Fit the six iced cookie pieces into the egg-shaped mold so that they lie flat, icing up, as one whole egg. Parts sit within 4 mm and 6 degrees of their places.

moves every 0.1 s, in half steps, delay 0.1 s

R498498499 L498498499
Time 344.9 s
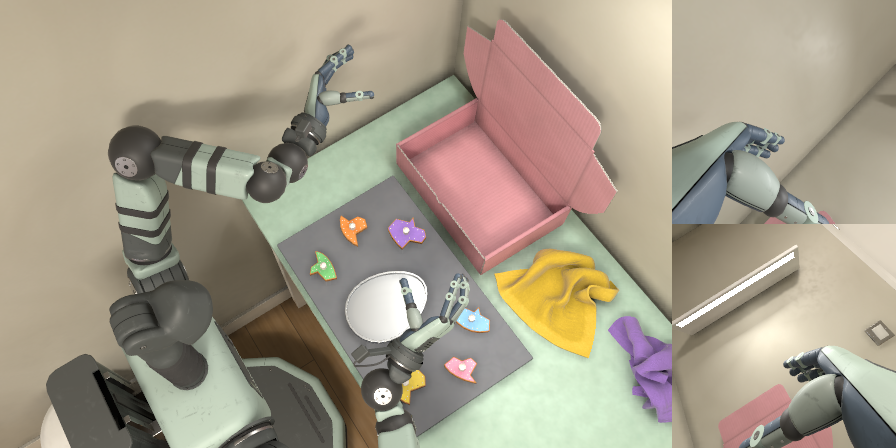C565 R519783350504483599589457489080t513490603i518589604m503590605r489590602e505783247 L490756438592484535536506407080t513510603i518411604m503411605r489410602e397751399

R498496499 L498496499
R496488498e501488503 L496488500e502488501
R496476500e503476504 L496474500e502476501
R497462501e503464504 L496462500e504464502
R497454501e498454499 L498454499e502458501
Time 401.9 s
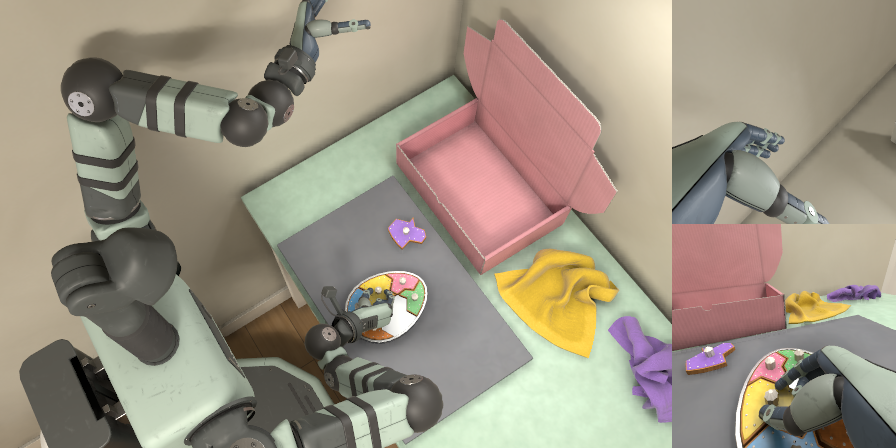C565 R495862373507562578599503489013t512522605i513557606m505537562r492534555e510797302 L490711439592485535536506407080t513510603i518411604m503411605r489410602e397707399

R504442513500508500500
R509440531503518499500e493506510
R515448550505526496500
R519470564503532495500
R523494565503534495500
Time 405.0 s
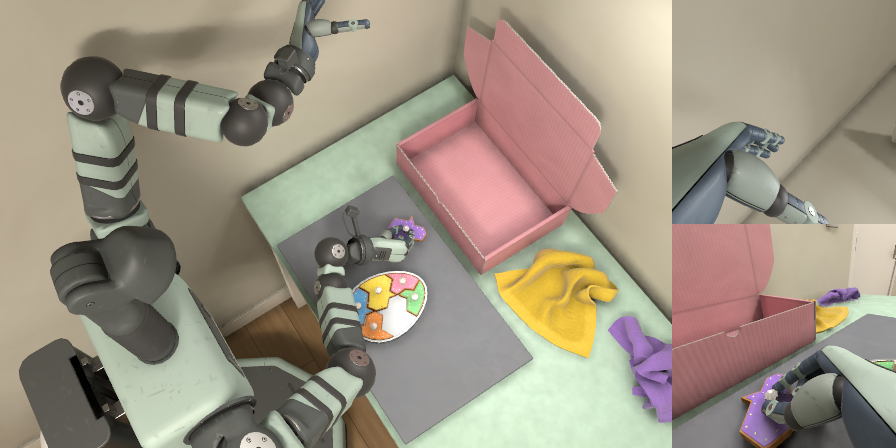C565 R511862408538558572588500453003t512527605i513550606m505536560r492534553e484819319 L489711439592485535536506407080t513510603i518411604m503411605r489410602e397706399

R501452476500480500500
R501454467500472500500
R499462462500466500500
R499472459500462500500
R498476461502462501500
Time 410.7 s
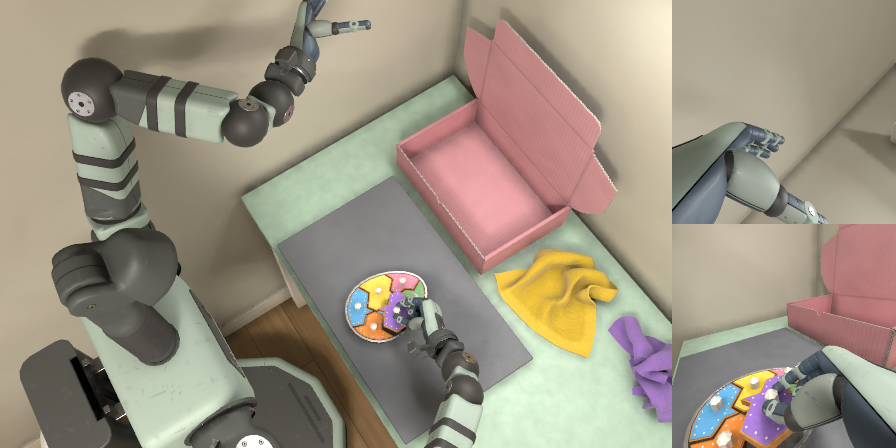C565 R506855360424558530534496594003t512527604i513550606m505536559r492535553e512800261 L490711438592485535536506407080t513510603i518411604m503411605r489410602e397707399

R497498501
hold
R499498502
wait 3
R497504496504506506500
R496508494505512512500
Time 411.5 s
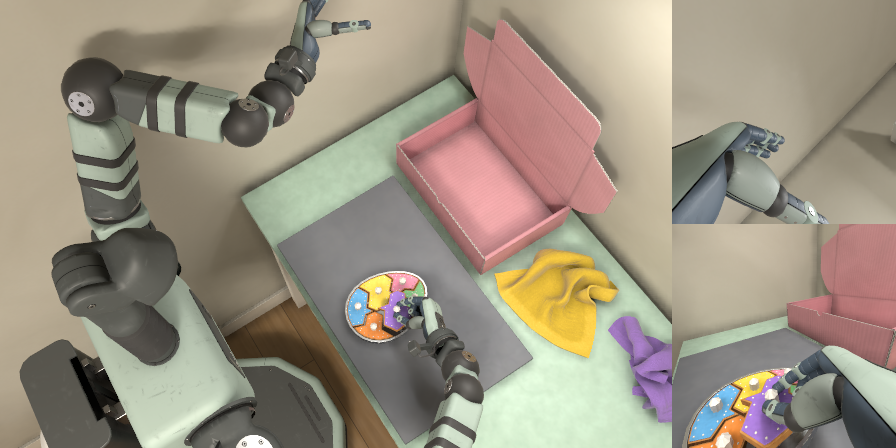C565 R506855360424558530535496594003t512527604i513550606m505536559r492535553e512801261 L490711438592485535536506407080t513510603i518411604m503411605r489410602e397707399

R498512495503510511500
R498514499
R497516501
R498518499
R498514499
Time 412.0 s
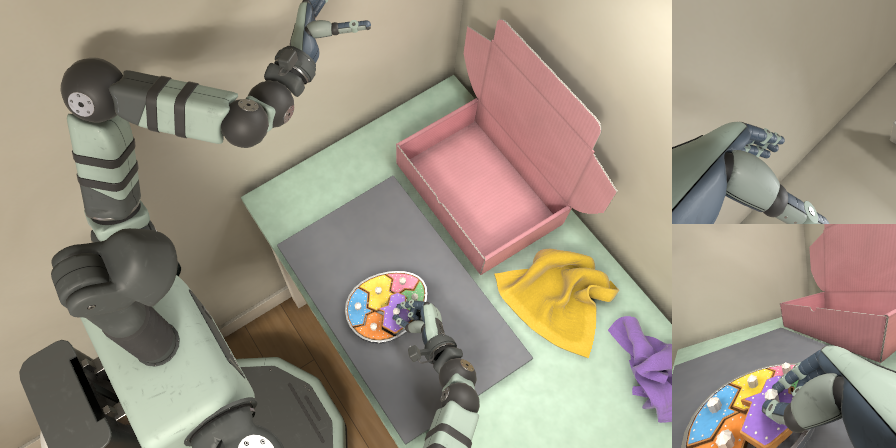C565 R506859360423552536540497592003t512527604i513550606m505536559r492535553e511804260 L490711438592485535536506407080t513510603i518411604m503411605r489410602e397707399

R498512499
R498510499
R498510499
R498506499
hold
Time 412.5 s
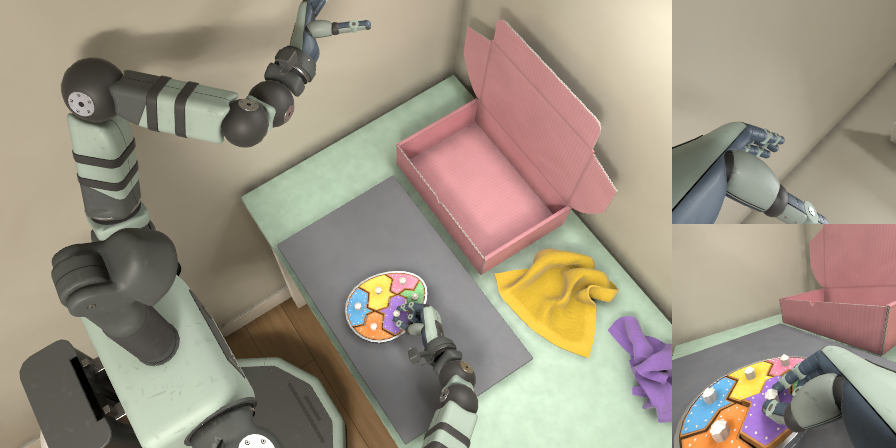C565 R506862360423552536540497592003t512527604i513550606m505536559r492535553e510805261 L490711438592485535536506407080t513510603i518411604m503411605r489410602e397707399

hold
R497500501501500498500t501502500i500497499
R497502501t500501500i500499500
R498502499t500500499i500501500
R498502499t500499500
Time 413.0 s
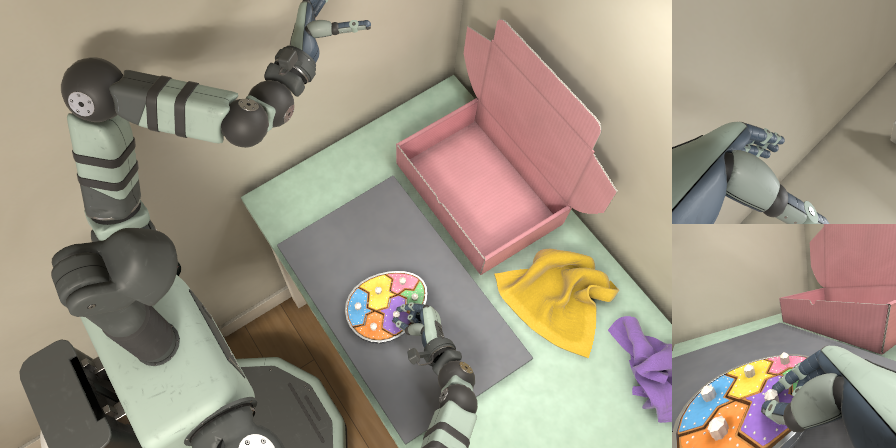C565 R506863360423553536540496592004t512527604i513551606m505536559r492535553e510806262 L490711438592485535536506407080t513510603i518411604m503411605r489410602e397707399

Rt500499500i500501500
Rt500499500i500501500
Rt500497500i500503500
Rt500496500i499506499m500500501r500500501
Ri499505499m500500502r500500502
Rt500499500
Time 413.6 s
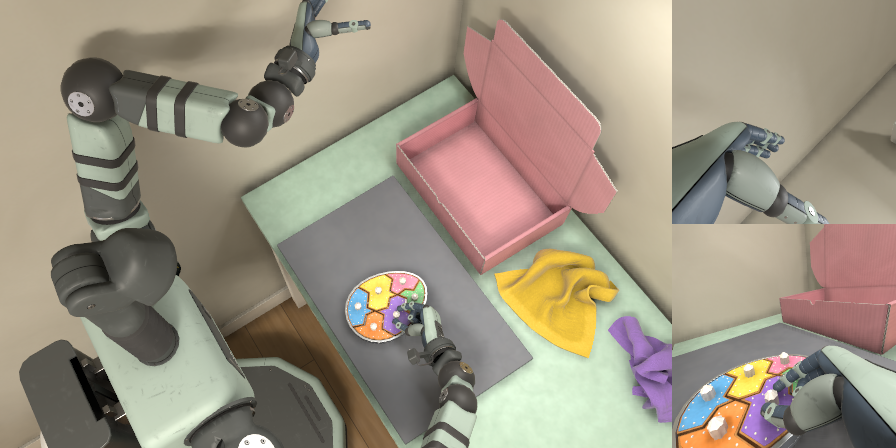C565 R506863360423553536540496592010t512523604i513555606m505536560r492534553e510806262 L490711438592484535536506407080t513510603i518411604m503411605r489410602e397707399

R498498499t501499500m500500502r500500503
R498488499t501496500i500504500r500500503
R499474497t500492500i500507500r500500503
R505454491498506499500t500492500i500508500r500500501
R509438482498514499500t500494500r500500499
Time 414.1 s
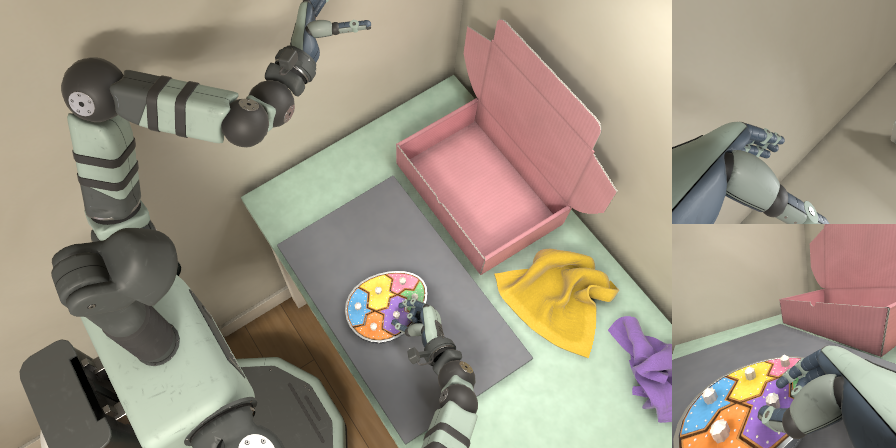C565 R506861360423553536540496592017t513519604i513560605m505536562r492534556e510805261 L490711438592485535536506407080t513510603i518411604m503411605r489410602e397707399

R517432471496524498500e492474437
R527432460496530498500e485472429
R533442454495534497500
R533452454495534497500
R531462457496530500500
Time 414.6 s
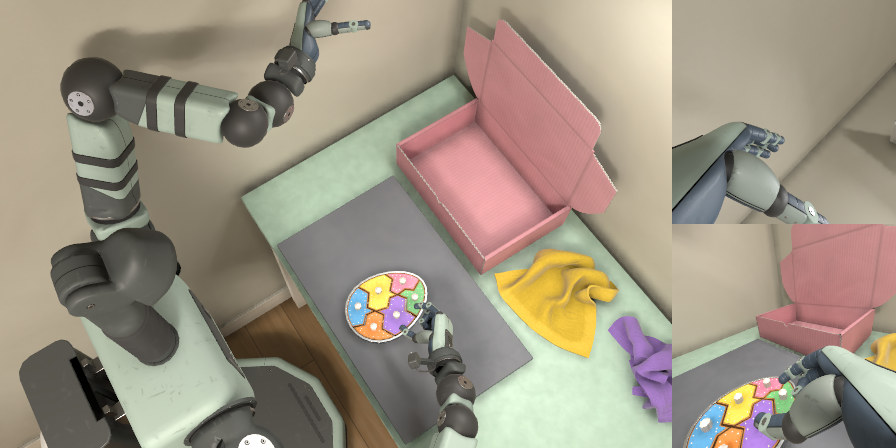C565 R514844351436556552562499579025t513513604i513566605m505536562r492534555e507795241 L490711438592484535536506407080t513510603i518411604m503411605r489410602e397706399

R528470463497526501500
R522478471498518499500
R515484479498510499500
R508490488
hold
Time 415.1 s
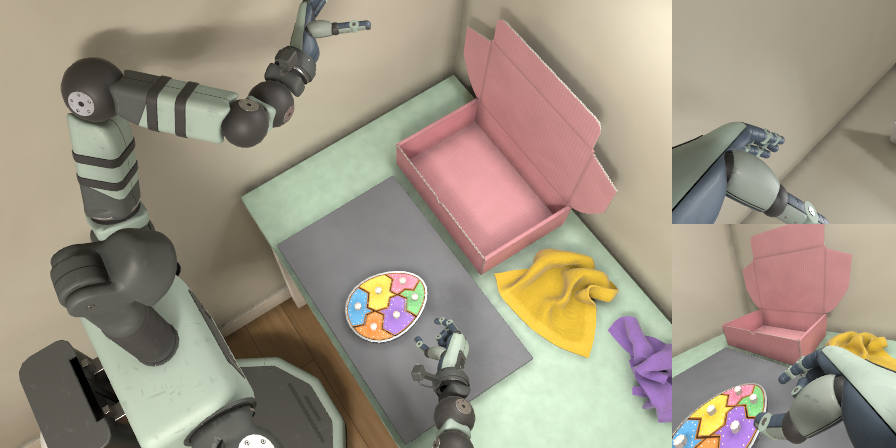C565 R521838343446558561575500566025t513513604i513566605m505536562r492534555e504790233 L490711438592485535536506407080t513510603i518411604m503411605r489410602e397706399

hold
hold
hold
hold
hold
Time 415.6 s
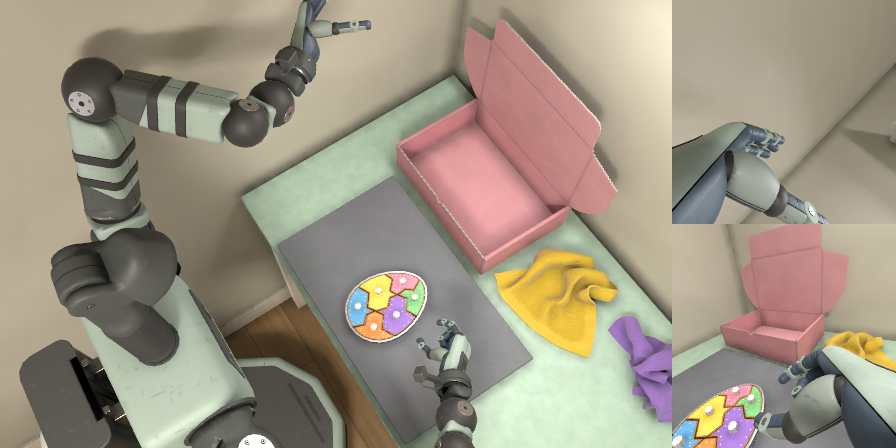C565 R521838343445558561575500567025t513513604i513566605m505536562r492534555e504790233 L490711438592485535536506407080t513510603i518411604m503411605r489410602e397706399

hold
hold
hold
hold
hold
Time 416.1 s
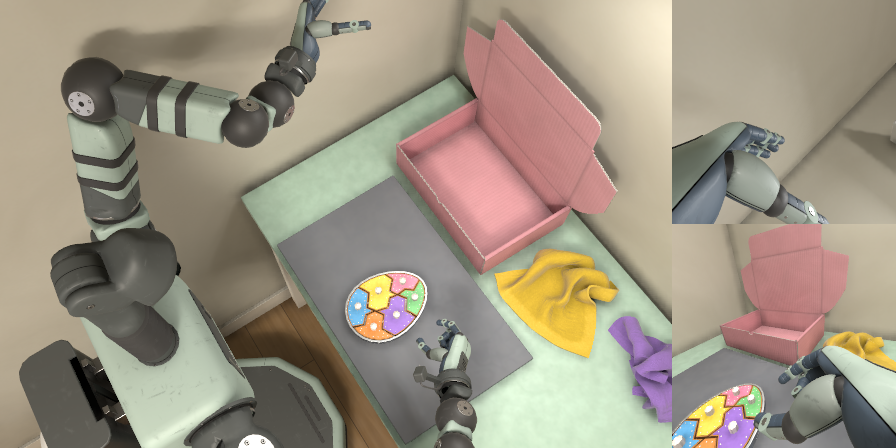C565 R521838343445558561574500567025t513513604i513566605m505536562r492534555e504790233 L490711438592485535536506407080t513510603i518411604m503411605r489410602e397706399

done
